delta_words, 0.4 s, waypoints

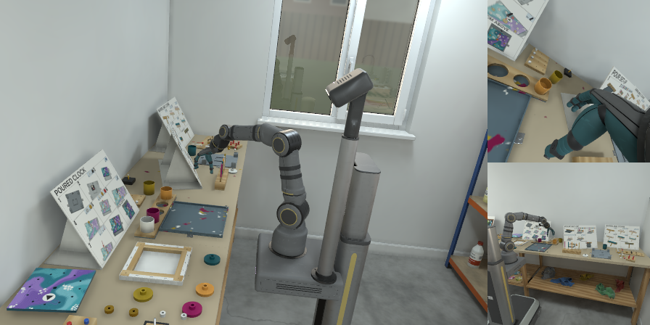R -120 635 1627, 0 100 0, -85 0 52, 72, tips 13 -3 105, 18 81 106, 4 81 105. Base. Camera 1625, 3 34 94, 100 -9 0

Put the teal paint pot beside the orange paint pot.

R away 1 tipaway 0 open 1t500500500i500499500m500500500 B500446500
